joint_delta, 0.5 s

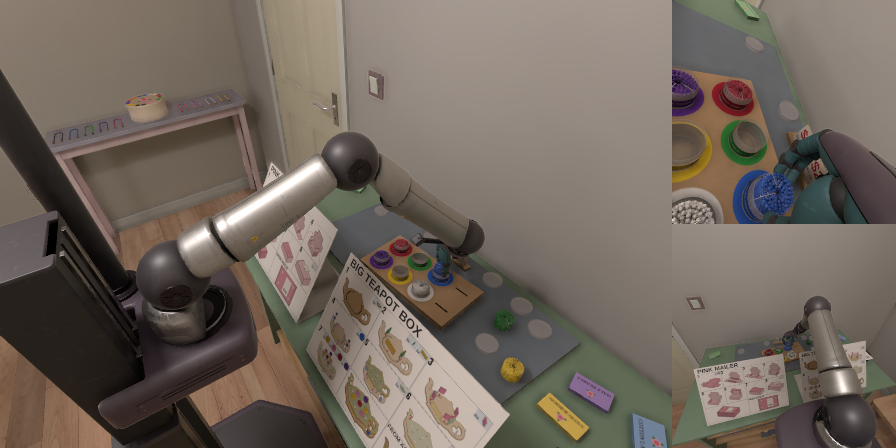R joints 8 69 -7 64 61 45 -106, 690 -21 75, 0 0 -100, 62 79 0, 36, tips 15 20 124, 24 72 125, 7 71 125, -10 42 56, -22 41 51. Torso joints 778. Base. Camera 113 -509 816, 36 70 -62, 86 -50 -7

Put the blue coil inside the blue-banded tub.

R501504502498501497497512t500493500i500507500m500508500r500500501l500500501 B500500500
